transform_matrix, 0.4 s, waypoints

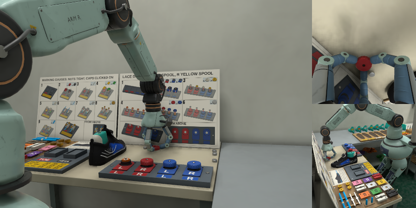R 603 -46 0, 0 0 -100, -43 90 0, 34, tips 0 -25 132, 21 12 132, -22 12 132. Base. Camera -264 -337 265, 95 31 -10, 30 -95 -4
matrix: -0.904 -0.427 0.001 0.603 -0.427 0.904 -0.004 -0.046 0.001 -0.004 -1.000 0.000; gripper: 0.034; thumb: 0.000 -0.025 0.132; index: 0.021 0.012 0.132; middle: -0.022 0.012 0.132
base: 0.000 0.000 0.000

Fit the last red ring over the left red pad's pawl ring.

matrix: -0.902 -0.431 0.002 0.579 -0.431 0.902 -0.004 -0.043 0.000 -0.004 -1.000 0.026; gripper: 0.019; thumb: 0.000 -0.022 0.131; index: 0.017 0.009 0.130; middle: -0.017 0.010 0.130
